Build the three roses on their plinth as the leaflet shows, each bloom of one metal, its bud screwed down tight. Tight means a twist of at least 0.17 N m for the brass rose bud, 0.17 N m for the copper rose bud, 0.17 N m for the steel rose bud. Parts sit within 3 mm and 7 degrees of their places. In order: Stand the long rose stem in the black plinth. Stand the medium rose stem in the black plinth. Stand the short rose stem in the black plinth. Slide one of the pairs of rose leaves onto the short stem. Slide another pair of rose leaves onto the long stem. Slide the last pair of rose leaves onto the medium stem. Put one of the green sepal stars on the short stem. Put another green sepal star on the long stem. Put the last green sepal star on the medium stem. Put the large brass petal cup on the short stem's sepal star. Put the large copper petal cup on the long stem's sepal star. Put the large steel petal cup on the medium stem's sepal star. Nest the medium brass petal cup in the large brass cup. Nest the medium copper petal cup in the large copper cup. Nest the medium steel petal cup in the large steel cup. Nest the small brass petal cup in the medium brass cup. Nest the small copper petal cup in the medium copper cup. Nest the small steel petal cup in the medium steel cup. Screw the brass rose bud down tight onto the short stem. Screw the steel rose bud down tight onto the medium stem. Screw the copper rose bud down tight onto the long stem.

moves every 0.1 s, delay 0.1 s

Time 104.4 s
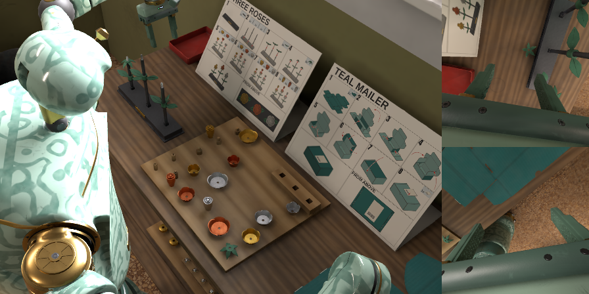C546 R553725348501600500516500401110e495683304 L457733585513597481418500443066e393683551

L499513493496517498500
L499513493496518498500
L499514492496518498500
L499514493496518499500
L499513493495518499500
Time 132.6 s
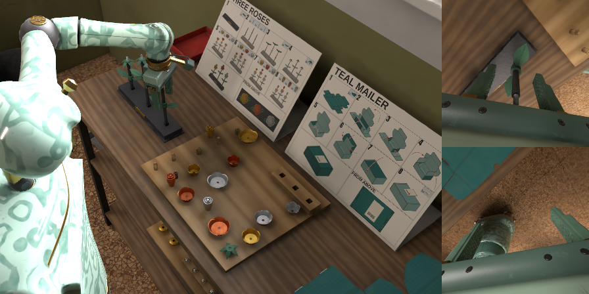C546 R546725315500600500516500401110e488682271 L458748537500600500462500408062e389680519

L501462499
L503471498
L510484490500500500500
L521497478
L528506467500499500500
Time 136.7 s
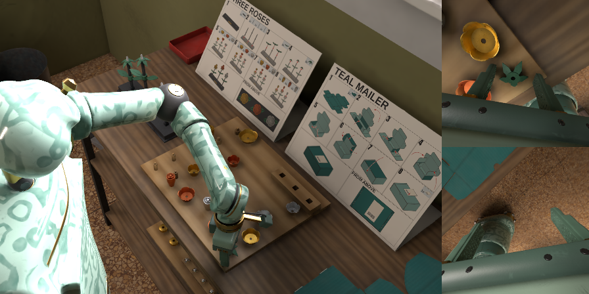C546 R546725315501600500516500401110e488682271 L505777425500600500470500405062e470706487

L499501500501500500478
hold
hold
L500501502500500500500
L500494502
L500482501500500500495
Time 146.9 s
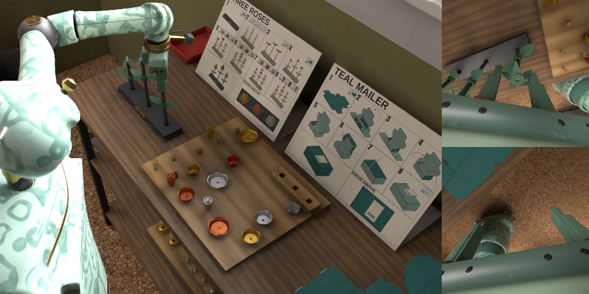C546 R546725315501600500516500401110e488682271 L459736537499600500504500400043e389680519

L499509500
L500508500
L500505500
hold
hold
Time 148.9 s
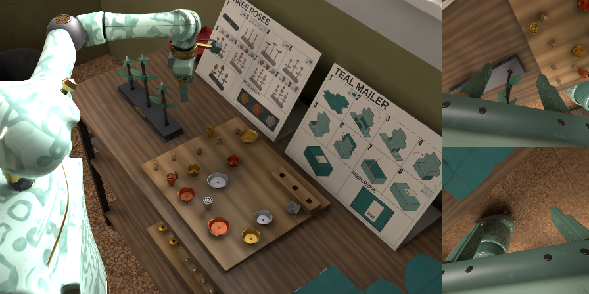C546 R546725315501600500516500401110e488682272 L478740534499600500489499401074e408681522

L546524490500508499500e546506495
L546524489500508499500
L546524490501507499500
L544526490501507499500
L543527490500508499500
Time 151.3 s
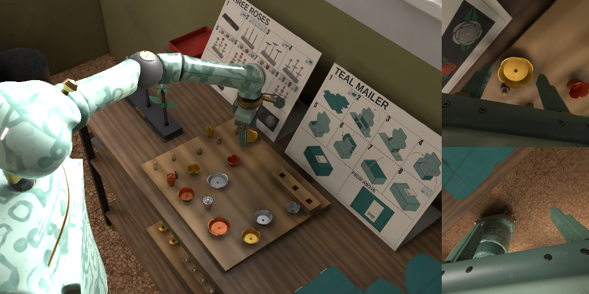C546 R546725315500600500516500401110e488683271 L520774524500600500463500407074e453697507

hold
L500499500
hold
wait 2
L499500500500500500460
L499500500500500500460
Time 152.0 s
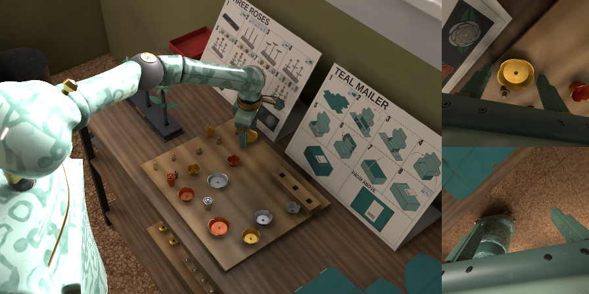C546 R546725315500600500516500401110e488683271 L520776524500600500463500407074e454698506

L499499500500500500460
L500499500500500500490
L500492500500500500490
L499480500500500500490
L493468502500499500500
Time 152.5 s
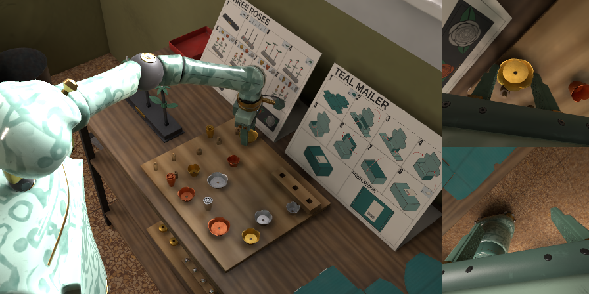C546 R546725315500600500516500401110e488683271 L520775524500600500463500407053e453698507

L485460506
L477460513500499500500
L470465520
L465471527499498501500e469483515
L464475532
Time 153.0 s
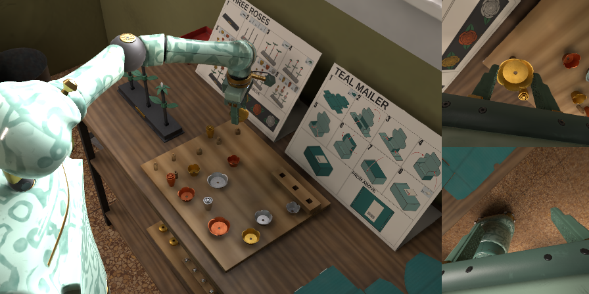C546 R546725315500600500516500401110e488683271 L511756529501600501464501407053e441689515

L464479534
L465480536500499501500
L465481536500498500500
L465482536500498500500
L465482535
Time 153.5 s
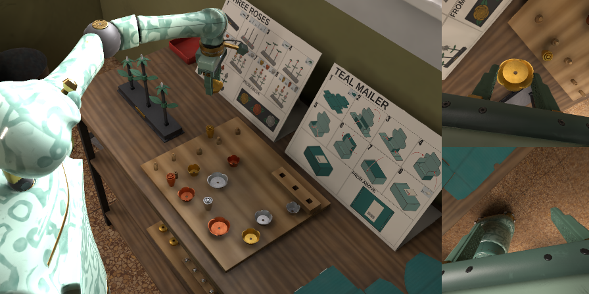C546 R546725315500600500516500401110e488682271 L493744548500600500467500406053e426683520

L464483535500499501500
L462484535501498501500
L462485533501498500500
L461486531
L458488529500499500500
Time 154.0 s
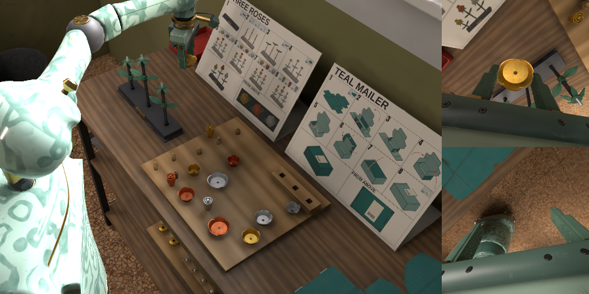C546 R546725315500600500516500401110e488682271 L473735567500600500470500405053e416681522

L455490526
L453492521500498500500
L451496515
L449500509
L454503502500499501500
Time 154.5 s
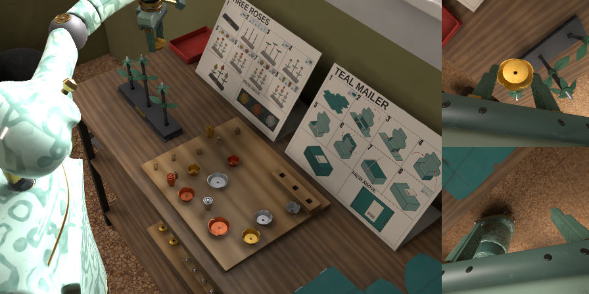C546 R546725315500600500516500401110e488682271 L449731579500600500472500404053e405680522

L465505496500498501500
L479505495
L491502497
hold
hold
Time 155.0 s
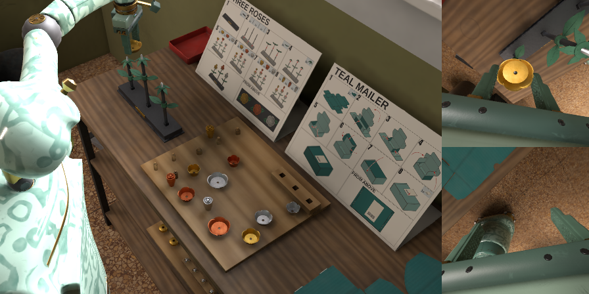C546 R546725315501600500516500401110e488682271 L433733579499600500473500404053e392679520

hold
hold
L492505501500500499500e494505500
L485510501500499499500e489505497
L485513501
L489512501
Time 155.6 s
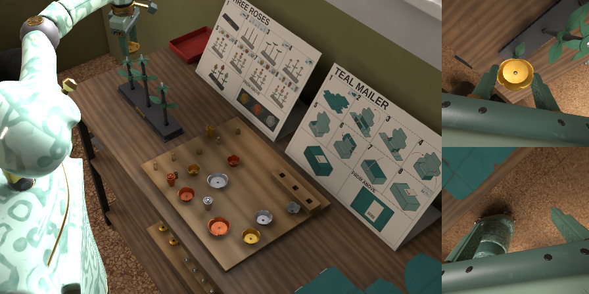C546 R546725315500600500516500401110e488682272 L430735579500600500474500403053e389680519

L495509500
L498506500
L499505500
L499505500
L500509500
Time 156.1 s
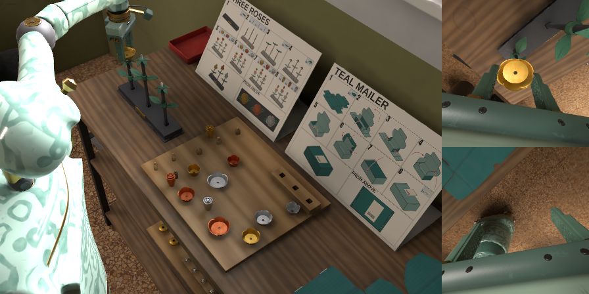C546 R546725315501600500516500401110e488682271 L427740579500600500474500403053e388681519

L500511500
L500508500
hold
hold
hold
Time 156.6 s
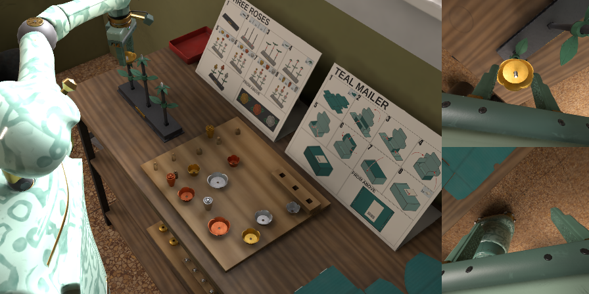C546 R546725315501600500516500401110e488682271 L427744579500600500474500403053e389681519

hold
L499499500500500500520
hold
hold
L500500499
L500492499
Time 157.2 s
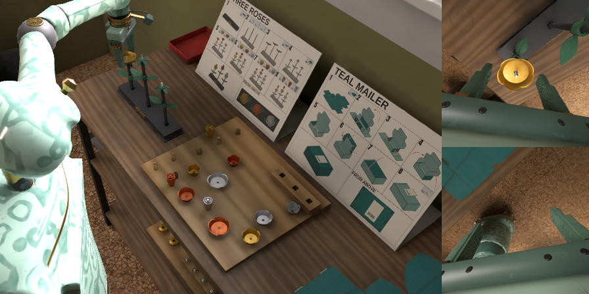C546 R546725315501600500516500401110e488682271 L427744579500600500474500403073e388681519

L500479499
L503467495
L508459489500501500500
L515461479
L523471469500501500500
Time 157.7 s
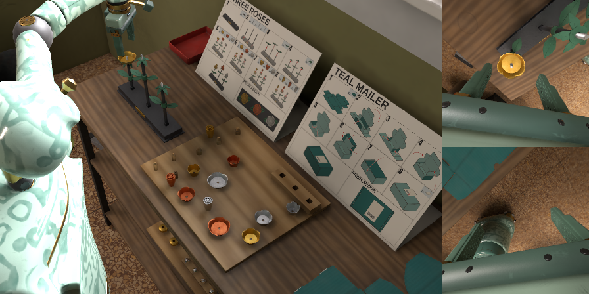C546 R546725315501600500516500401110e488682271 L430729576501600500474500404073e387679518

L529481461
L532490457499502500500e496499498
L533497455e502501501
L533501454499501500500e503501501
L532504455
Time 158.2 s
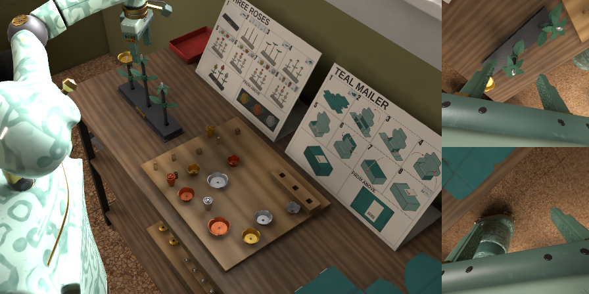C546 R546725315500600500516500401110e488682271 L446722554500600501472501404073e384678517

L531506454499501500500
L531508453
L530510454499502500500
L530512453
L529513453
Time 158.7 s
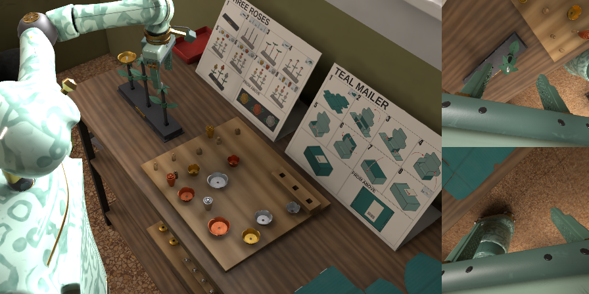C546 R546725315501600500516500401110e488682272 L462726530500600501470501405073e390677519

L528513453499501499500
L528514453
L526515452499501500500
L525516453500501500500
L524517453500502500500
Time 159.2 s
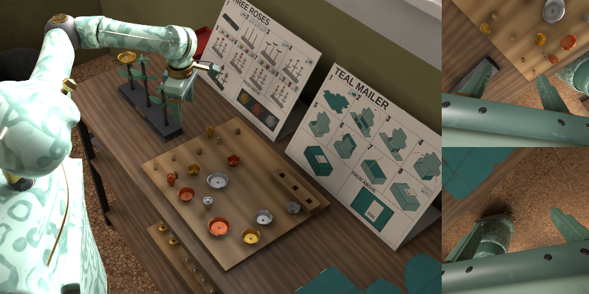C546 R546725315501600500516500401110e488682271 L477734505500600500468500405073e405680522

L523518453e540508498
L521519454
L521519453500501499500
L520521452
L518522453499501499500
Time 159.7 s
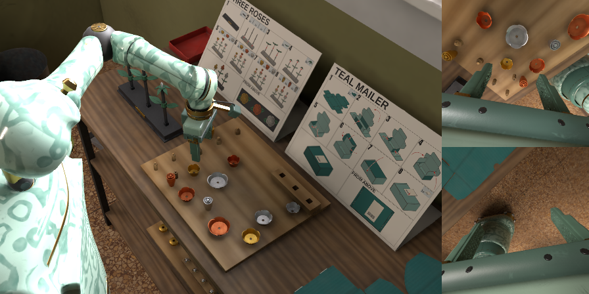C546 R546725315501600500516500401110e488682271 L489745480500600501466501406073e426686520

L516523453499502499500
L514525454
L513526454
L510527454500501500500
L507525460
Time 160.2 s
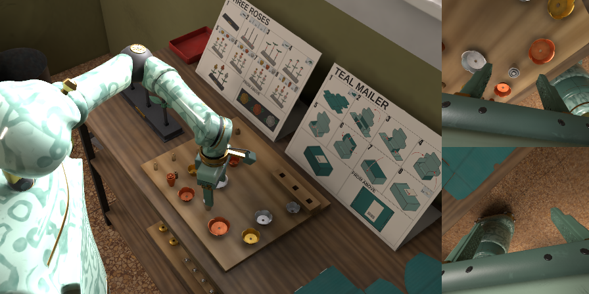C546 R546725315501600500516500401110e488682271 L497758455500600500465500407073e448695510

L503522469500501499500
L501514481
L500506492
hold
hold
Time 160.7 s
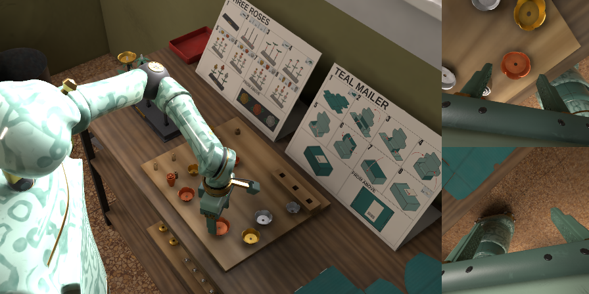C546 R546725315501600500516500401110e488682271 L498766443501600501463501407073e458702502

L500511500499501500500
L500522500
L499523500
L500516500
L500508500
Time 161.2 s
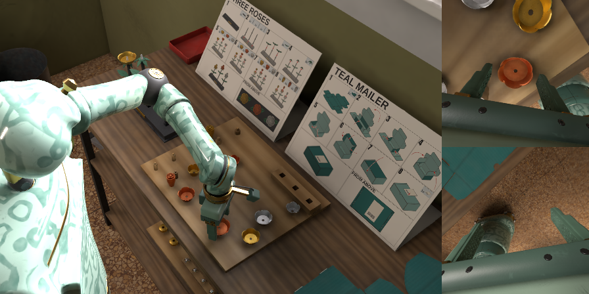C546 R546725315500600500516500401110e488682271 L498774443500600500463500407073e457706501

L499503500
hold
hold
hold
L500499500500500500460
L500499500500500500460
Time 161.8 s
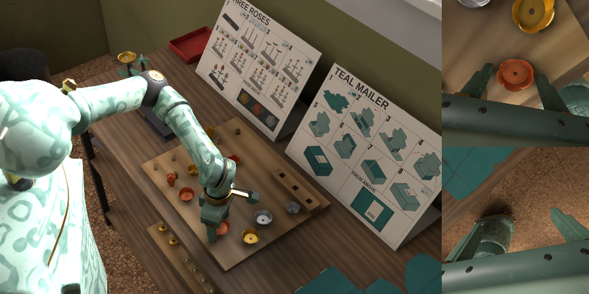C546 R546725315500600500516500401110e488682271 L498776443500600500463500407073e457707501

L500499500500500500460
L500500500500500500490
L499493500500499500490
L499480501500496500490
L497468509500493500500
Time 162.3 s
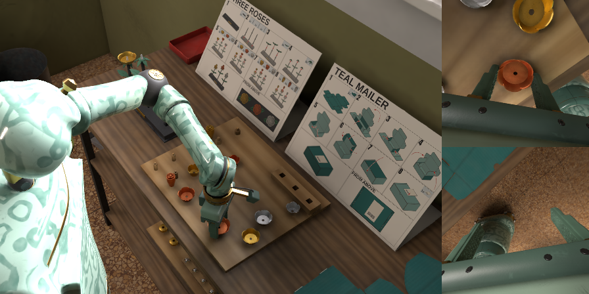C546 R546725315500600500516500401110e488682271 L498773443500600500464500407054e457706501

L493461519500489500500
L488460529500487500500
L485463536500486501500
L483467541500486501500
L482472543500487501500
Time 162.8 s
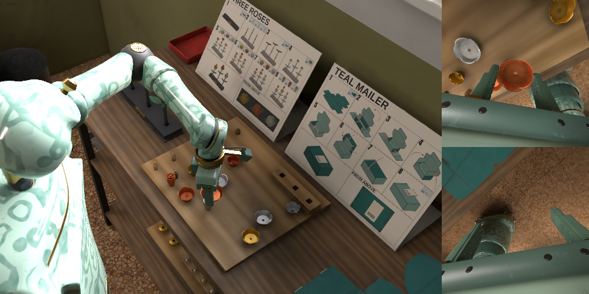C546 R546725315500600500516500401110e488682271 L493754456501600500485500401054e448694510

L481475544500487501500
L480476545500486501500
L479477546500486501500
L479480545501486501500
L479481546501486500500
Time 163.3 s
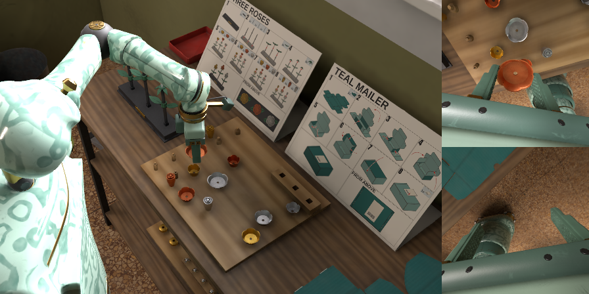C546 R546725315500600500516500401110e488682271 L483741480500600499510499400054e425684520

L478481547500486500500
L477482547500487501500
L478483547500487501500
L477484547500486500500
L477484547501486500500
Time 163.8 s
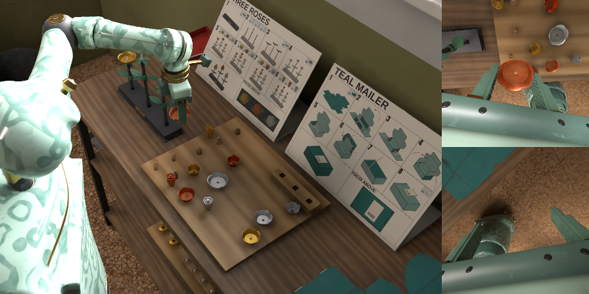C546 R546725315500600500516500401110e488682271 L472731505500600499535499406054e403680522

L477485546501486501500
L478486547500487501500
L478486547500487500500e482500496
L477486546501486500500e488502497
L477487546501486500500
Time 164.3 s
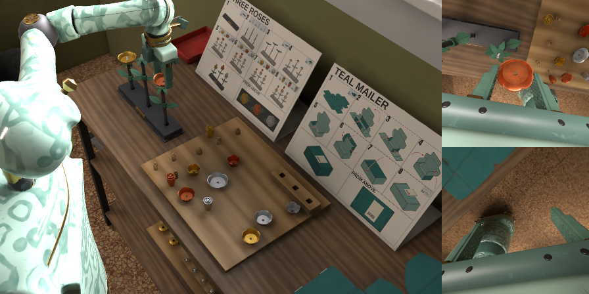C546 R546725315500600500516500401110e488682271 L460723530500600499557499418054e390678519

L478487547501487501500
L478487547501487501500
L478487547501486500500
L480489542501486500500
L485492533501486500500
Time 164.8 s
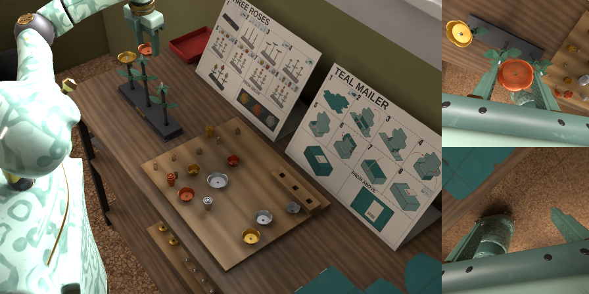C546 R546725315501600500516500401110e488682271 L448717556500600499576499435054e388678519

L492495520501489501500
L497497508
hold
hold
hold
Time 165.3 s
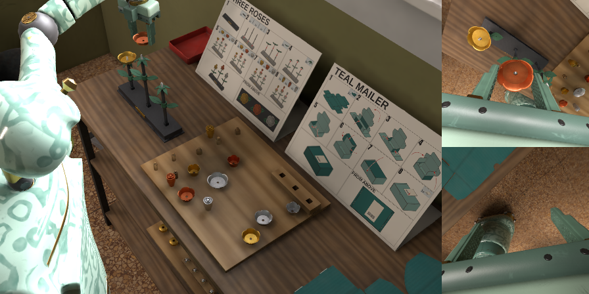C546 R546725315500600500516500401110e488682271 L445715563499600500584501445054e390677519

L497506494500500499500
L495511488
L494513488e486504496
L496513491
L498510495500500499500
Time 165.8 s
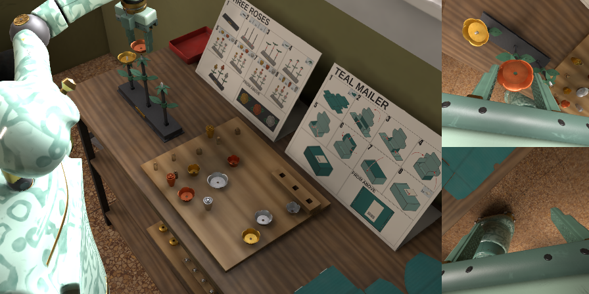C546 R546725315501600500516500401110e488682271 L443720559500600501584500445054e385678518

L499506498
L499505500
L500505500
L500509500
L500511500
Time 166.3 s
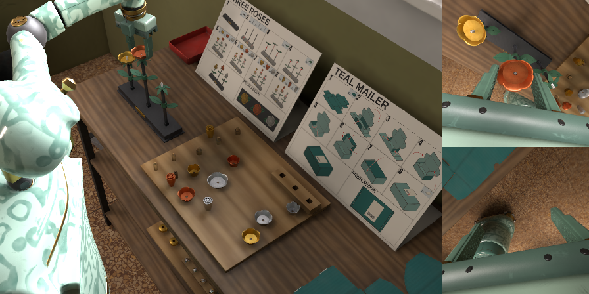C546 R546725315500600500516500401110e488682272 L443724558501600501584500445054e383678517

L499507500
hold
L500500499
hold
hold
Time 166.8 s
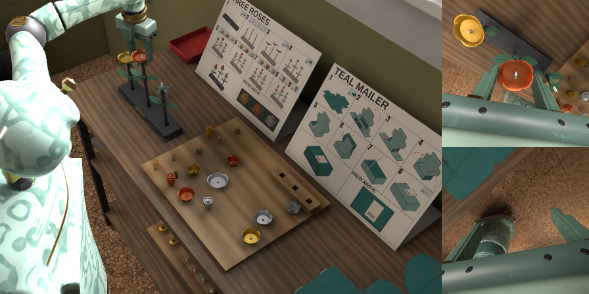C546 R546725315501600500516500401110e488682272 L443727558501600501584500445054e383679517

hold
L499499500500500500520
hold
hold
L500500500
L500495500500501500500
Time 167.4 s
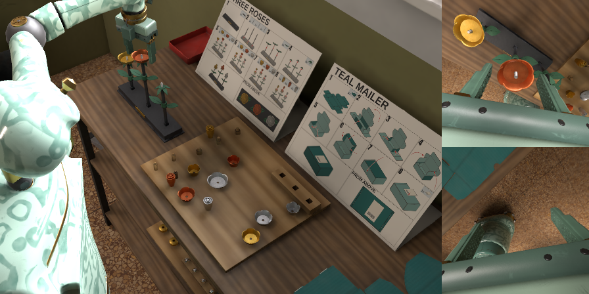C546 R546725315501600500516500401110e488682272 L443726558501600501584500445074e383679517

L500486499500503500500
L505480493500506500500
L512479482500511500500
L521484471500514501500
L528493462500516501500e512502504
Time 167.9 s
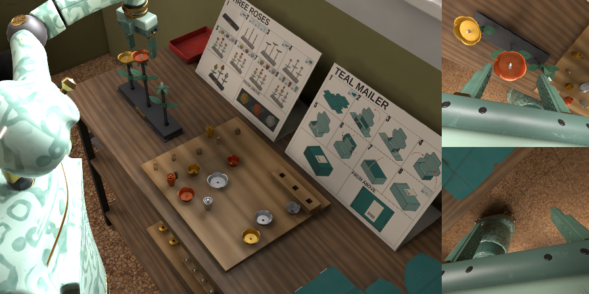C546 R546725315501600500516500401110e488682272 L445719554501600501578499437074e384678517

L531503457500516500500
L531512457499516500500
L530518458499515500500
L529523459499515500500
L529526459499516500500
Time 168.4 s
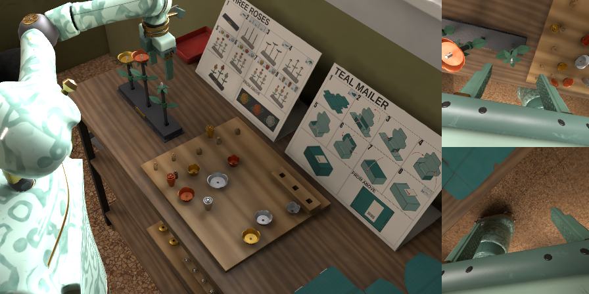C546 R546725315501600500516500401110e488682271 L461722533500600501557500418074e391678519

L528528461500516500500
L527529462500516500500
L527531462499516499500
L527532463499516499500
L526533464500516500500
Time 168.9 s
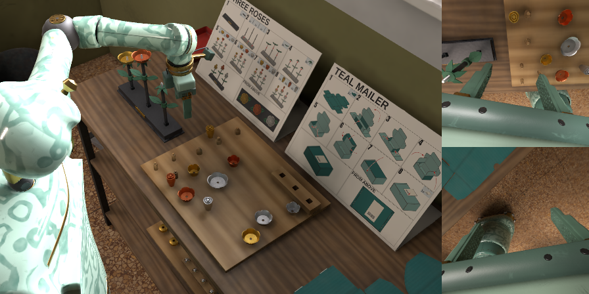C546 R546725315501600500516500401110e488682271 L476737512500600500530500405074e405681522

L526533465500515500500e535509499
L525534465500515499500e537509496
L526534465500516499500
L525534465500516499500
L523530468500516499500
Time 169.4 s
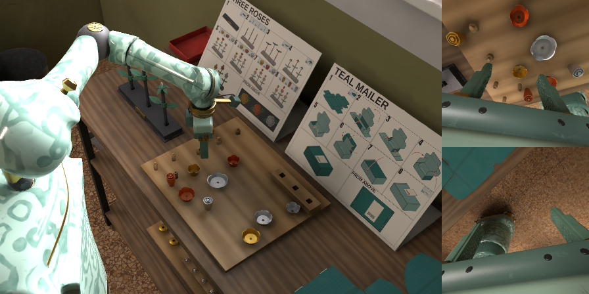C546 R546725315501600500516500401110e488682271 L490756493500600500501500400074e425687520

L518523475500515500500
L511514484500512500500
L505506493
hold
hold
